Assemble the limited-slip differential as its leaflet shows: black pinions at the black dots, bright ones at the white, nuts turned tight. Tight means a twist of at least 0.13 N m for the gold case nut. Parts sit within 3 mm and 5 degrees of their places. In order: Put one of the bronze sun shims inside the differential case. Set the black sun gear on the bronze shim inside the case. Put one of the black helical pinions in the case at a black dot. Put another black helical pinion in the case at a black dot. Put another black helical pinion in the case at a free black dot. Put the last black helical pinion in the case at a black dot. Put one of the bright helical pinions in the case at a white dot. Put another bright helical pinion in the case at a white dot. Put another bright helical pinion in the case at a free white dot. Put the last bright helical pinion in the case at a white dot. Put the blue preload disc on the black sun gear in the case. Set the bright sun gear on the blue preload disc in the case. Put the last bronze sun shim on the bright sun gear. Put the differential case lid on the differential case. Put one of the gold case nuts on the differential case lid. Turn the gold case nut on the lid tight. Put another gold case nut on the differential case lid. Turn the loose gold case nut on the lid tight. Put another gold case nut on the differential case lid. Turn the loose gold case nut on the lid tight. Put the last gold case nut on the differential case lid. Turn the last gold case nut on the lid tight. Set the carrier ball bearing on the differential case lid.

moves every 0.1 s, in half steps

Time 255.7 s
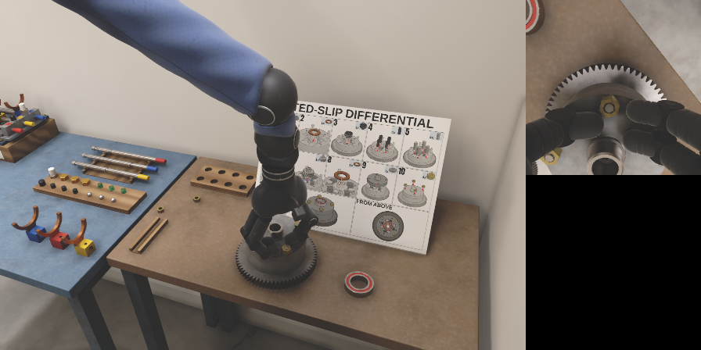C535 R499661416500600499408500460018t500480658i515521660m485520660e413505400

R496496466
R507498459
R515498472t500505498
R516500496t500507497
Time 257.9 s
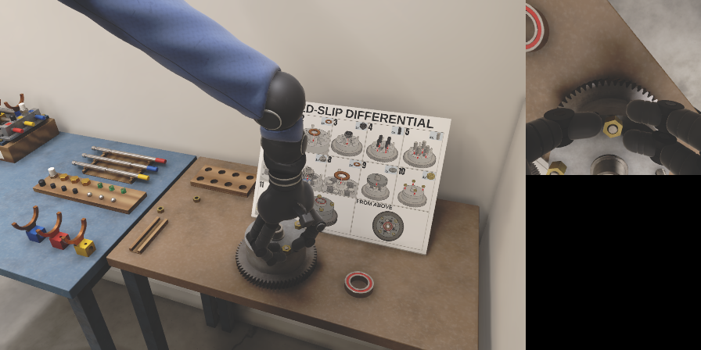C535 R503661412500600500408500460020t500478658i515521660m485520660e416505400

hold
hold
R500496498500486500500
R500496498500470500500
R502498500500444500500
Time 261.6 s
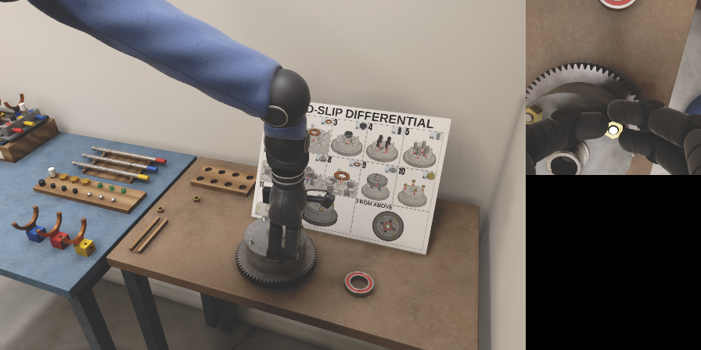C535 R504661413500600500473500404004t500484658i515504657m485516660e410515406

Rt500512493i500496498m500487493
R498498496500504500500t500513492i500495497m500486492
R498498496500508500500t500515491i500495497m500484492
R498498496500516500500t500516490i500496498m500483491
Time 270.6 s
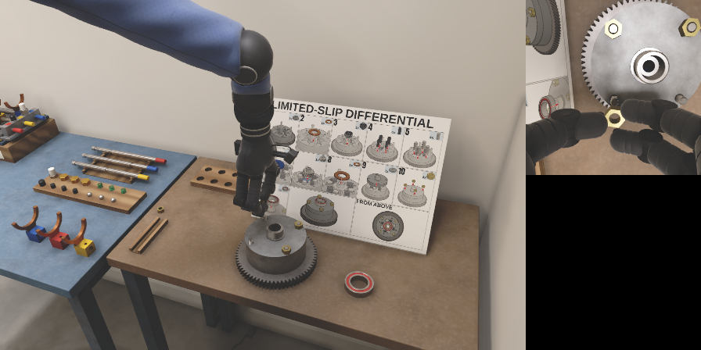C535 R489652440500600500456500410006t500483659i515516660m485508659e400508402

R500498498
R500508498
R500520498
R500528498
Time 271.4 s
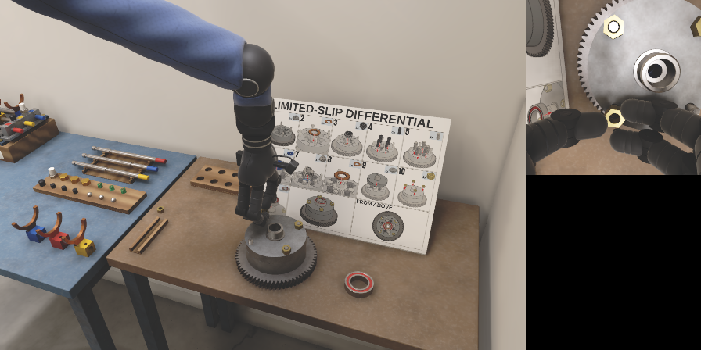C535 R490658440500600500457500410006t500483659i515516660m485508659e401512404

hold
hold
hold
R500500498
R500504498
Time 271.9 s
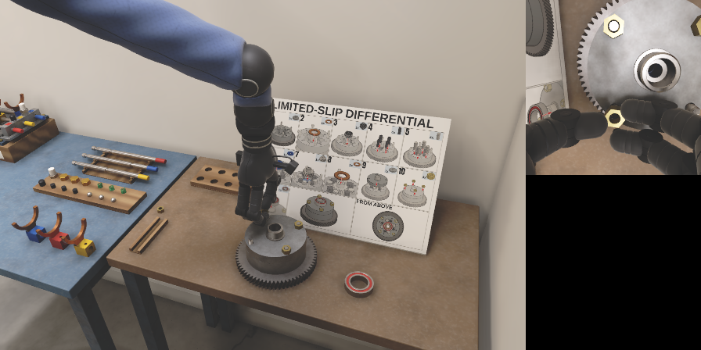C535 R490659440500600500457500410006t500483659i515516660m485508659e401512404

R500506498
R498508498
R498506498
R498496498
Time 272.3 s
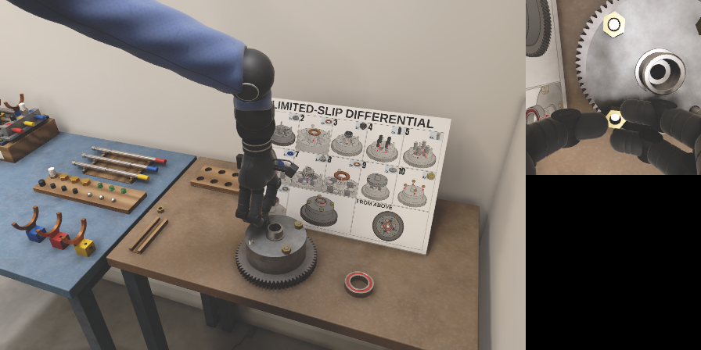C535 R490661440500600500457500410006t500484658i515515660m485508659e401514405

hold
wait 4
R498496498500502500500
R500496498502520500500
R500496498502542500500
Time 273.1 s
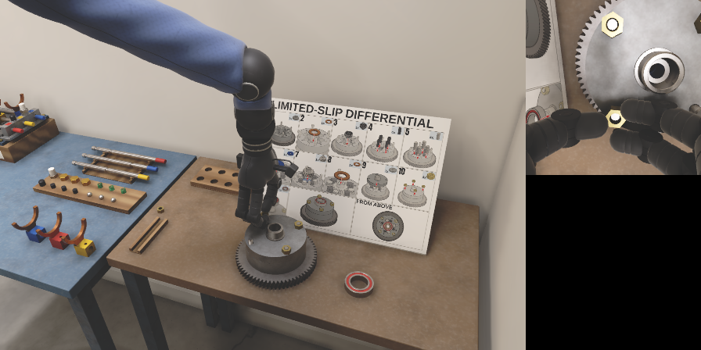C535 R490660440500600500455500411006t500484659i515516661m485508659e402513405

R500496500500568500500
R502496500500584500500
R502496500500576500500e541476485
R500494500500558500500
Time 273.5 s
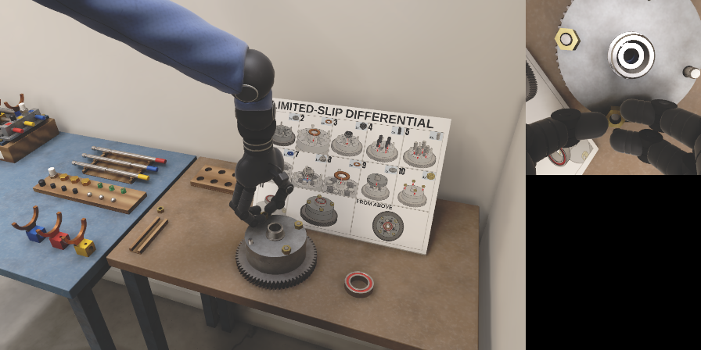C535 R490660441500600500415500448006t500484659i515515661m485508659e407507402

R500494498500532500500
R498496498
hold
hold
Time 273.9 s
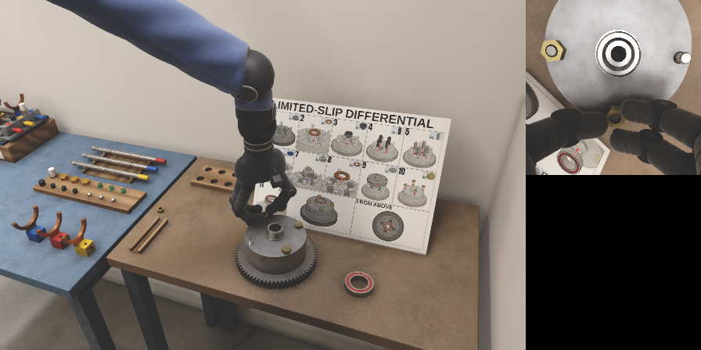C535 R491660441500600500408500461006t500483659i515515661m485508659e409506400

Rt500501500
Ri500499499
Rt500499500i500501500m500501500
Rt500498500i500502500m500503500
Rt500496500i500504500m500504500
Rt500495500i500505500m500505500
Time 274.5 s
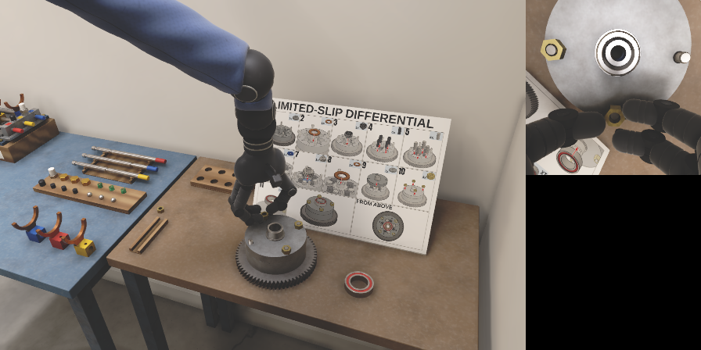C535 R490660441500600500408500460010t500481659i515517661m485510659e409506400

Rt500495500i500505500m500510501
Rt500498500i500502500
Ri500500499
Rm500503500
R498496500
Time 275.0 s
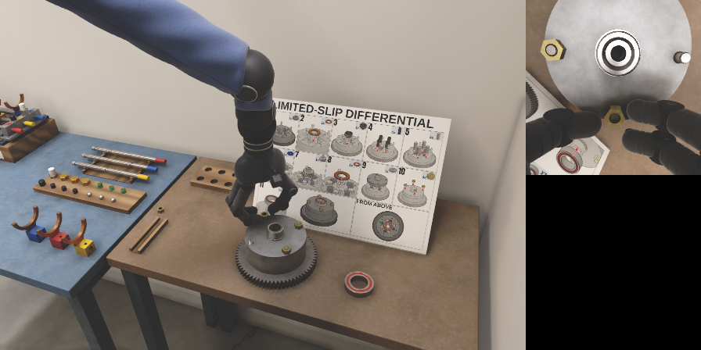C535 R490660441500600500408500460020t500477659i515521660m485520660e409506401

R489494507m500501500
R481492512
R479492496
R487494473
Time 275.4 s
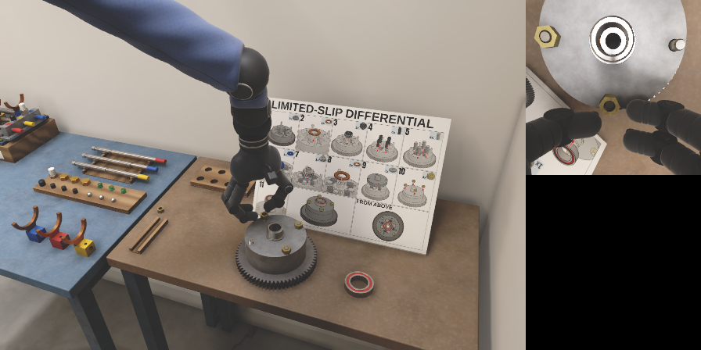C535 R488660443500600500408500460021t500477659i515521660m485520660e407505400

R502496466
R515498470t500503498
R525500491t500506497
R528500515t500506497
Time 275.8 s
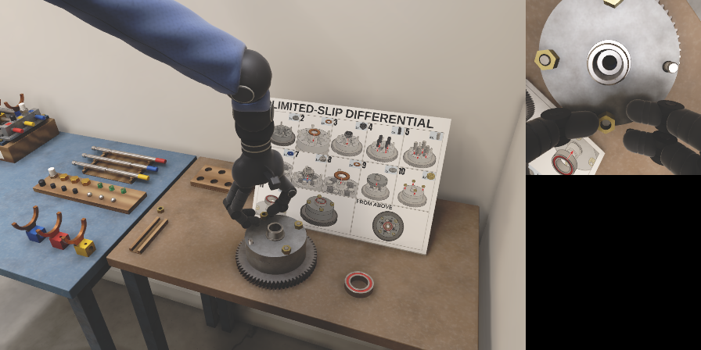C535 R490660438500600500408500460022t500476659i515521660m485520660e408505400

R518498536t500503499
R500496540t500500501
R480496522502500500500t500499501
R467498496i500492498
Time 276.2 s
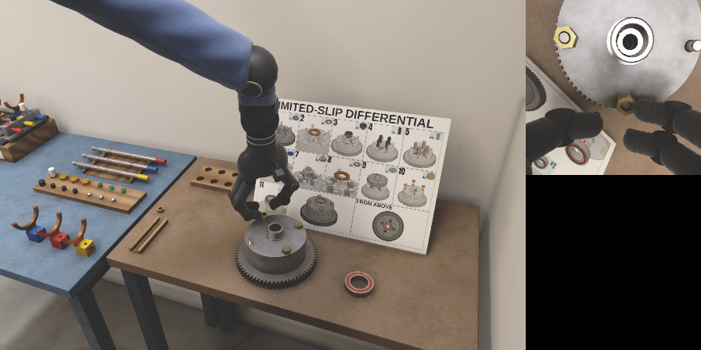C535 R491660445500600500408500460022t500479659i515526661m485520660e410507401

R471498473i500492498
R482496462i500497499
R500496464i500499500
R515498468i500501500
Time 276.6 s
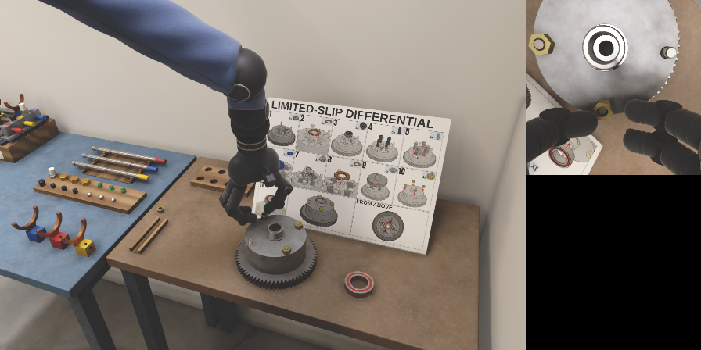C535 R488659440501600501408501460024t500473661i515519660m485520660e406505400

R525500489
R528500513t500506498
R518498536t500503499i500501500e539518508
R501496542t500501500
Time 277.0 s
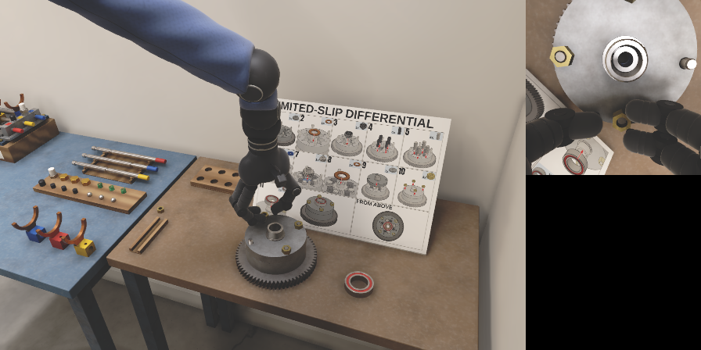C535 R493660441500600500408500460020t500479658i515523660m485520660e411506401

R481496524t500499500
R468498498i500492498
R469498473i500492498
R482496462i500497499
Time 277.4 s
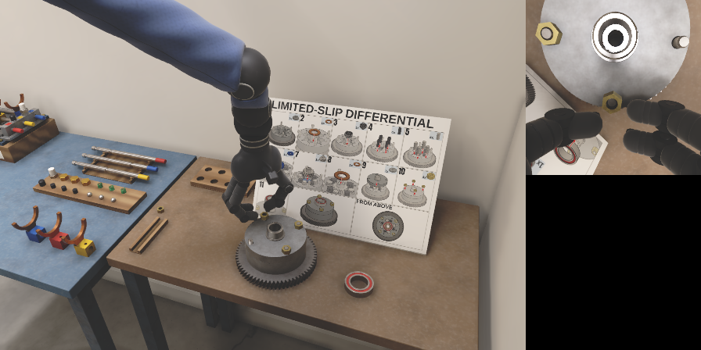C535 R488660442500600500408500460020t500478658i515520660m485520660e407505400

R500496464i500499500
R517498468i500501500
R525500489t500506498
R528500513
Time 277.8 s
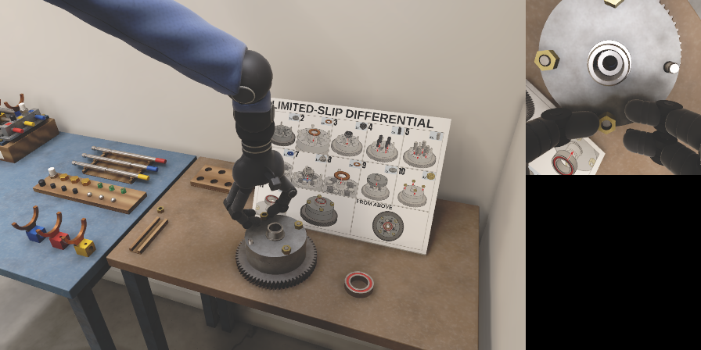C535 R490660438500600501408500460021t500477659i515520660m485520660e408505400

R516498536
R501496542t500501500
R479496527t500499500i500498500
R468498498i500492498
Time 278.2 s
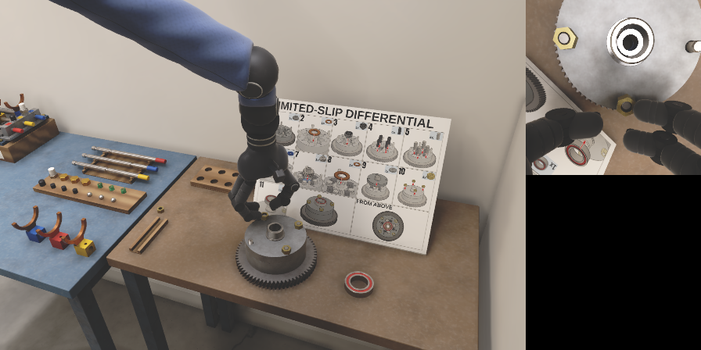C535 R491660445500600500408500460022t500479658i515526661m485520660e410507401

R471498473i500493498
R482494462i500497499e494492497
R500494464i500500499
R515498470i500501500
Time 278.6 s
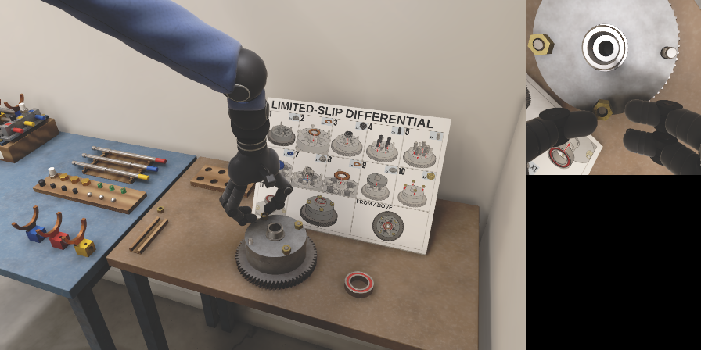C535 R488660440500600501408501460024t500473660i515519660m485520660e406504400

R525500491t500506498
R526500515t500505498
R518498536t500503499
R500498540t500501500
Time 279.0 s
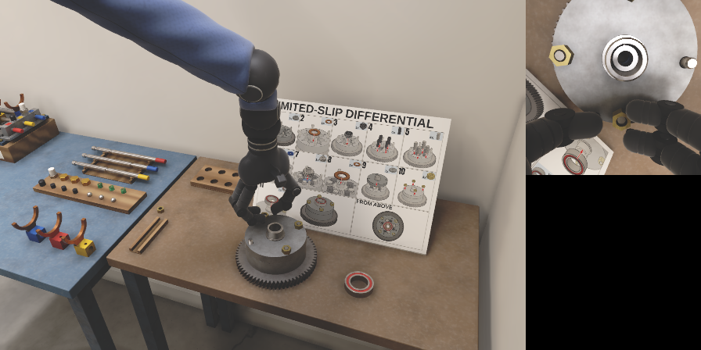C535 R493660441500600500408500460021t500479658i515523660m485520660e411506401

R481496524t500499501
R468498498i500492498
R471498473i500493498
R482496462i500497499
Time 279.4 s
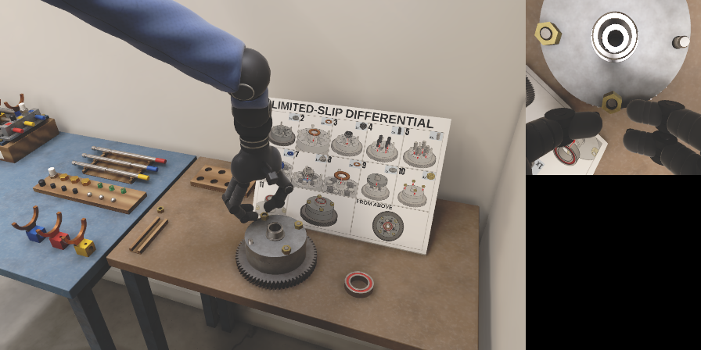C535 R488660442500600500408500460020t500478659i515520660m485520660e407506401

R500494464i500499500
R515498470i500501500
R525500489t500506497
R528500513
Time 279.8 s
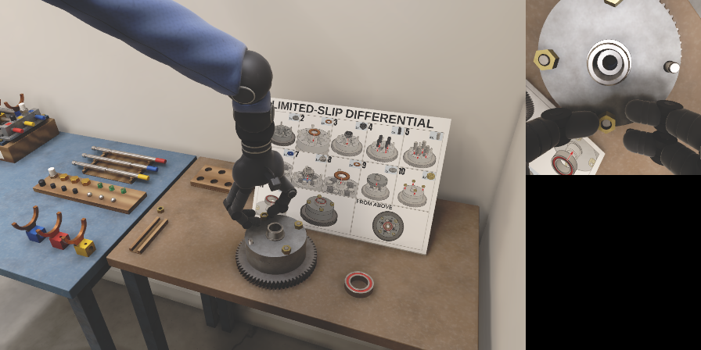C535 R490660438500600501408500460021t500477659i515520660m485520660e408505401

R518498536e537518508
R501496542
R479496525t500499500
R468498498i500492498
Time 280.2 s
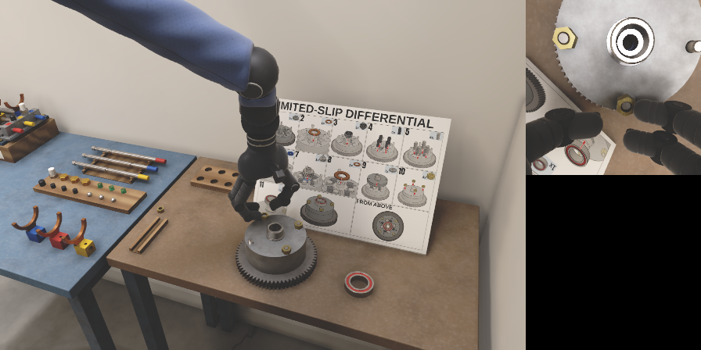C535 R491660444500600500408500460022t500479658i515525661m485520660e410507401

R471498473i500493498
R482496462i500498500
R500496464
R515498470
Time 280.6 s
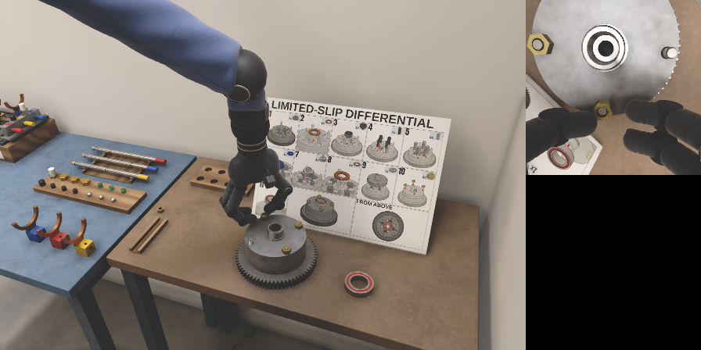C535 R487660440501600501408501460024t500473660i515520660m485520660e406505400

R525500491t500506498i500501500
R526500515t500506499
R518498536t500503500
R501496542t500500501
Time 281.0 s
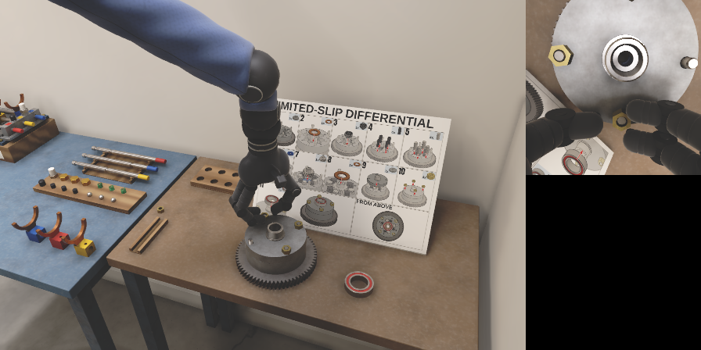C535 R492660441500600500408500460019t500479658i515521660m485520660e411507401

R481496524
R467498496t500499500i500492498e488498499
R471498471i500492498
R482494462i500497499
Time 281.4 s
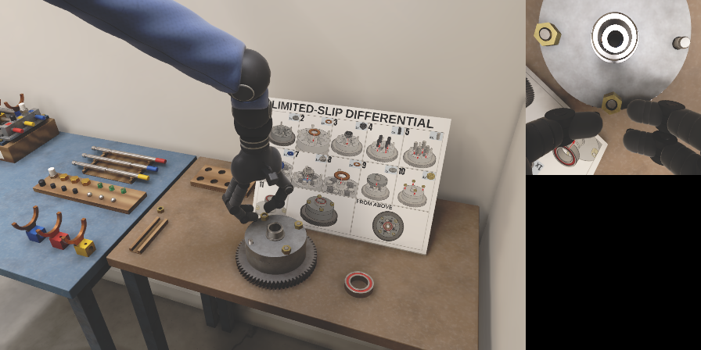C535 R488661442500600500408500460019t500479658i515521660m485520660e407505401

R500496466i500499500
R515498470i500501500
R523500491
R526500515t500505498
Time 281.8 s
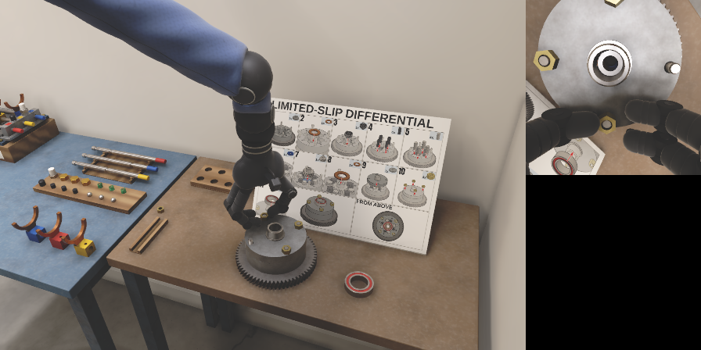C535 R490660438500600501408500460021t500477659i515520660m485520660e408505400

R518498536
R503498542t500501500
R479496525t500499501
R468498500i500492498
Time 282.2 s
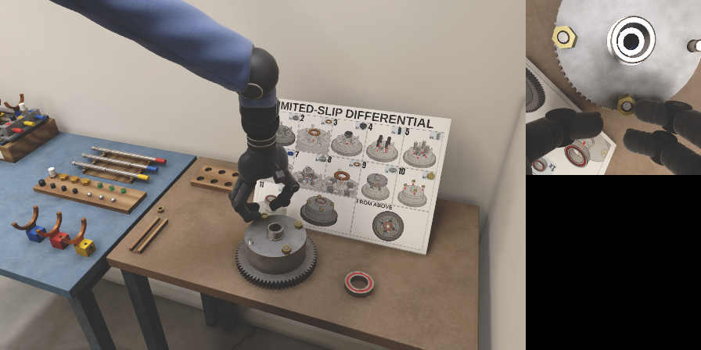C535 R491660445500600500408500460022t500479658i515526661m485520660e410507401

R474498487i500492498
Ri500497500
Ri500499500
Ri500501500
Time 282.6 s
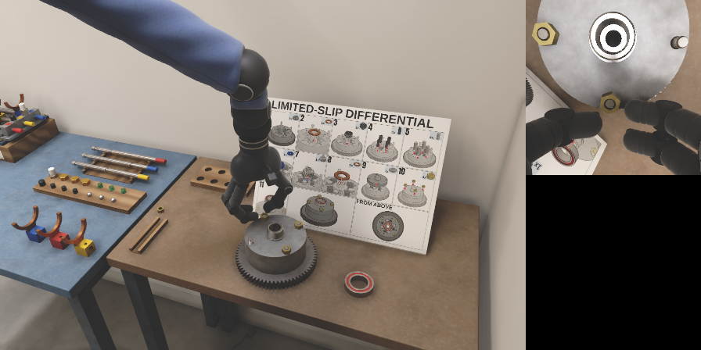C535 R488661443500600500408500460019t500478659i515519660m485520660e407506401

hold
hold
R496494498
R496494498
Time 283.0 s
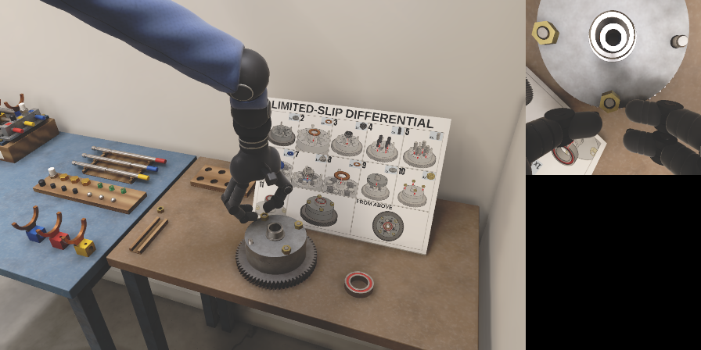C535 R488661443500600500408500460020t500478659i515520660m485520660e407506401

hold
hold
R496498482
R494498468
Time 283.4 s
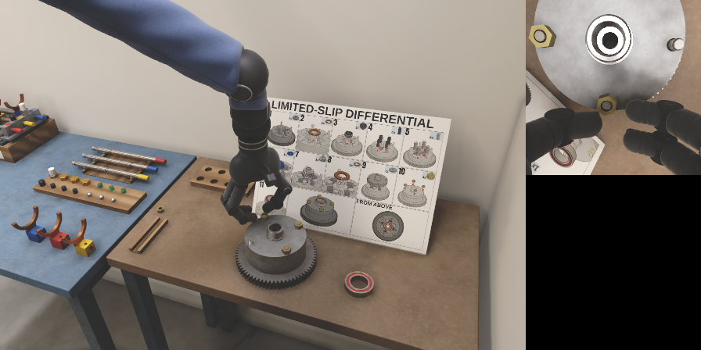C535 R487661442500600500408500460020t500478659i515520660m485520660e407506401

R502498466
R515498470
R525500489t500505497
R528500513t500506497
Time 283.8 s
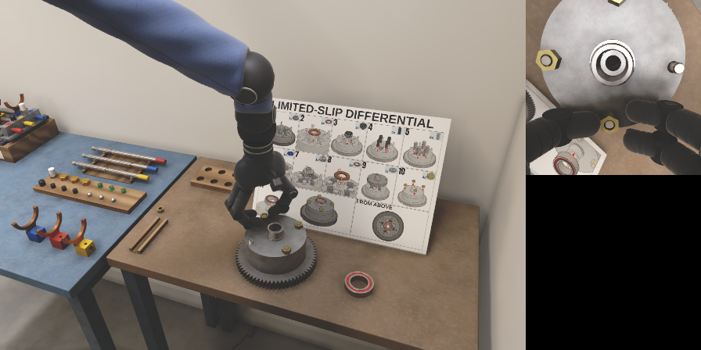C535 R491661439500600500408500460020t500477659i515520660m485520660e408506401

R518498534e537518508
R501496542t500501500
R479496527t500499501
R466500498i500492498
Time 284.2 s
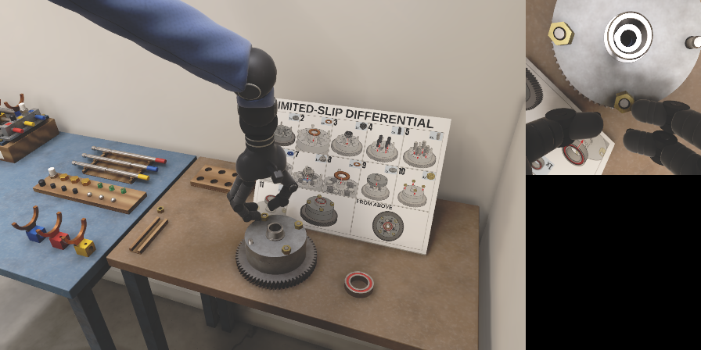C535 R490661445500600500408500460021t500479658i515523661m485520660e410507401

R471498471i500492498
R482494462i500497499
R500494466i500500499
R515498470i500501500
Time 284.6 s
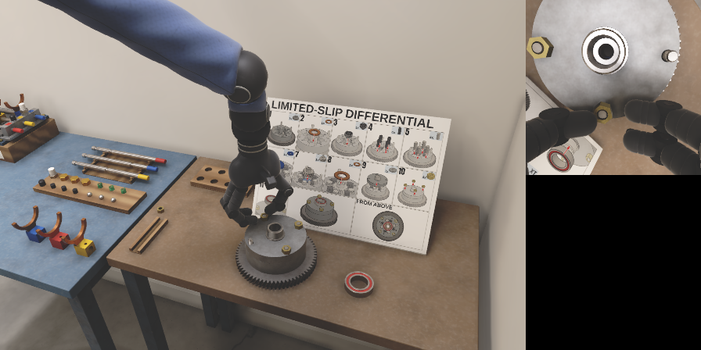C535 R488660440501600501408501460024t500473661i515519659m485520660e406505401

R525500489t500506497
R528500513i500501501
R518498536t500503499
R501498542t500500501
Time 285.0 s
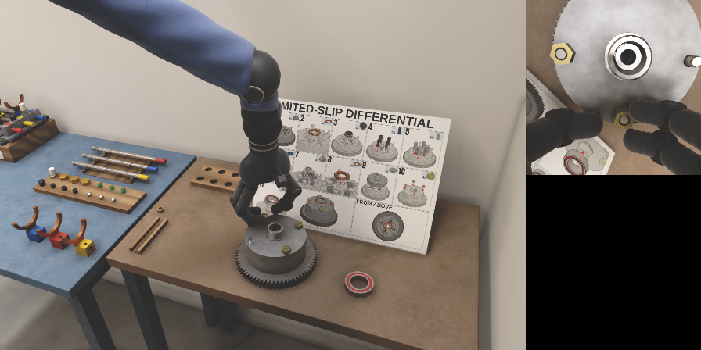C535 R493661442500600500408500460022t500479658i515526662m485520660e411507401

R479496527
R468498498t500499500i500492497e488498499
R471498471i500492497
R482494462i500497499
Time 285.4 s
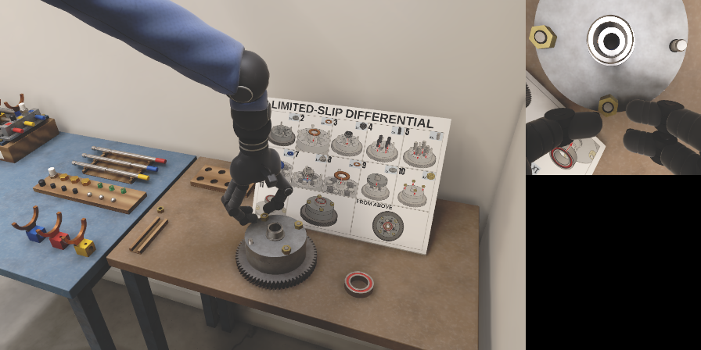C535 R488661442500600500408500460020t500478658i515520660m485520660e408506401

R498494466i500500501
R515498470t500503499i500501501
R525500489t500506498
R526500513t500505498
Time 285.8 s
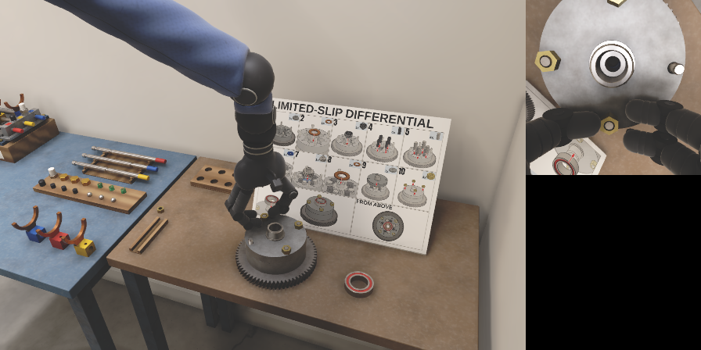C535 R491661439500600500408500460020t500478659i515520660m485520660e409505400

R518498536t500503499
R501498542t500501500
R481496524t500499500i500497499
R468498498i500492497
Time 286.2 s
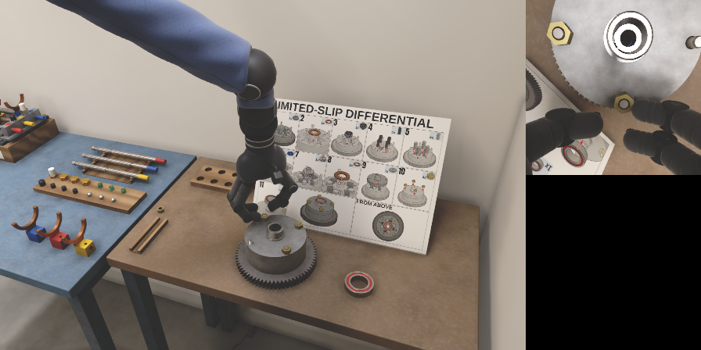C535 R490661444500600500408500460021t500479658i515524661m485520660e410507402

R471496473t500499500i500493497
R482494462i500498499
R500494464
R517500468
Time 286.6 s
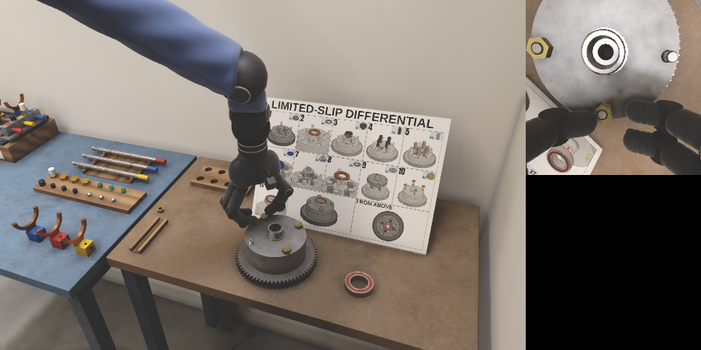C535 R488661440501600501408501460025t500473660i515520660m485520660e406505401

R525502489t500506498
R526500515t500506498
R516498538t500503499e537516506
R501496542t500501500e527514505
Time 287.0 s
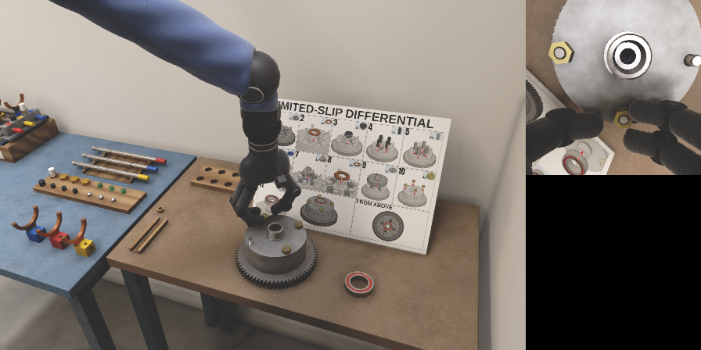C535 R493661441500600500408500460020t500479658i515523660m485520660e411507401

R481494524t500499501i500497500
R470498497i500492498
R471498475i500493498
R482496464t500499500i500498499
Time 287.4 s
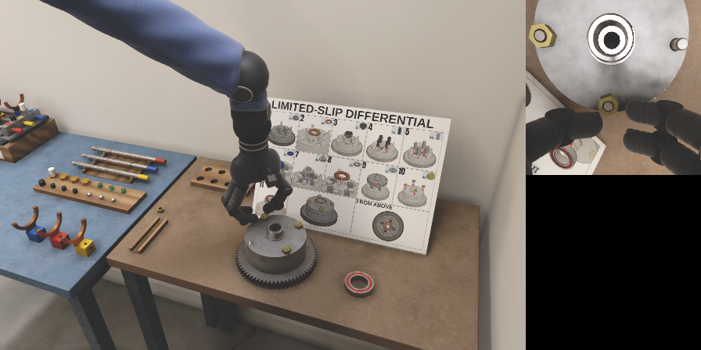C535 R487661442500600500408500460019t500478659i515520660m485520660e408506401

R496494462
R506498461i500501500
R515500476t500506497
R516500498t500507497
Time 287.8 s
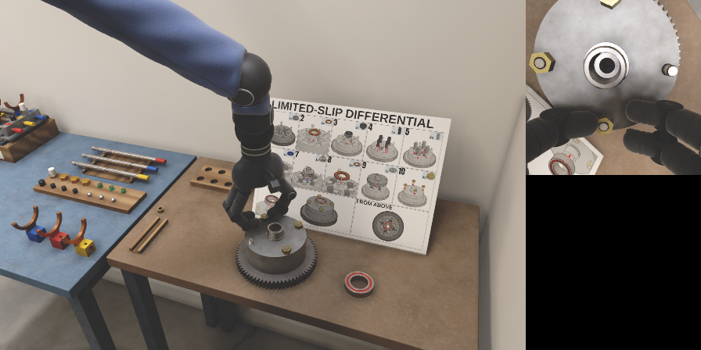C535 R490661437500600501408500460022t500476659i515520660m485520660e407505400

R501500524t500506498
R482498538
R478496517t500500501
R486496481500500500500
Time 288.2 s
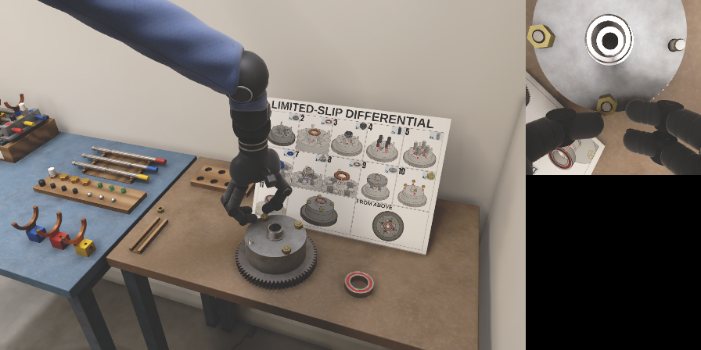C535 R487661442500600500408500460019t500479658i515520660m485520660e407506401

R498494464
R508498461t500501499
R515500474
R519502492t500507497
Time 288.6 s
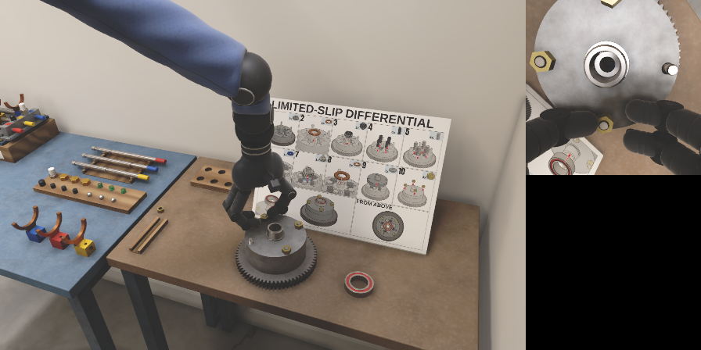C535 R490661437500600500408500460022t500476659i515520660m485520660e407505400

R514502502
hold
Rt500500501
R498494496
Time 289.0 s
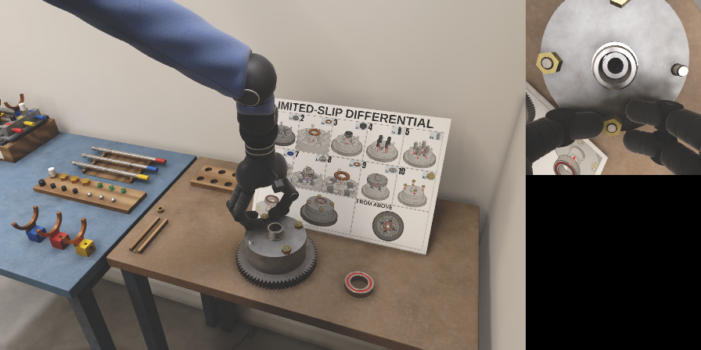C535 R491661438500600500408500460019t500479658i515520660m485520660e409506401

Rt500499500
Rt500499500
hold
R502496498
hold
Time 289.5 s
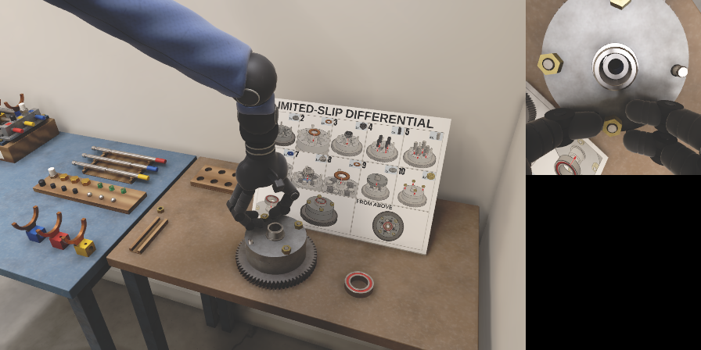C535 R491661438500600500408500460019t500478659i515520660m485520660e409506401

R500496496
hold
hold
R498496498500510500500
